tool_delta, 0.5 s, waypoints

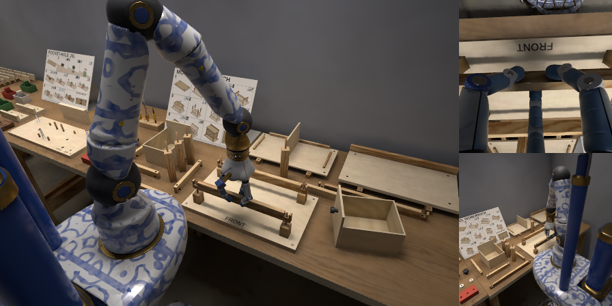R -1 599 644, -2 100 -1, -47 0 88, 25, tips 0 -25 147, 23 11 147, -10 6 147. Base. Camera 697, -3 56 83, 100 5 0

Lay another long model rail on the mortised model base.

R500500520500500500485t500501499i498501500m508495496 B500500500
